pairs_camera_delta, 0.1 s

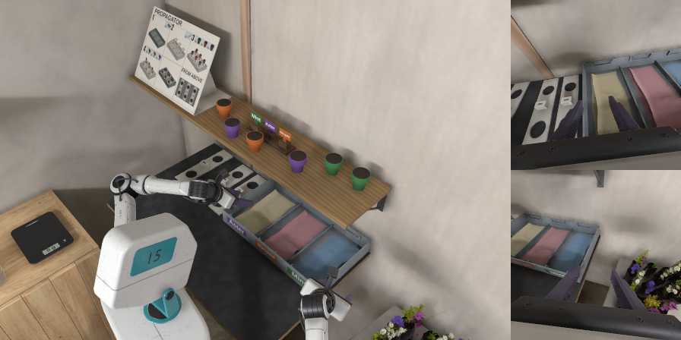R 241 359 1279, 37 10 92, 80 48 -37, 73. L -46 109 1630, 55 17 82, 68 48 -55, 62. Base. Camera 2153, -1 -75 -66

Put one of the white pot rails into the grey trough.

R: position x=-5 y=+10 z=-28 rotation rx=-2.0 ry=-0.2 rz=-2.8 | L: position x=-20 y=-21 z=+31 rotation rx=+0.5 ry=+0.4 rz=-0.4
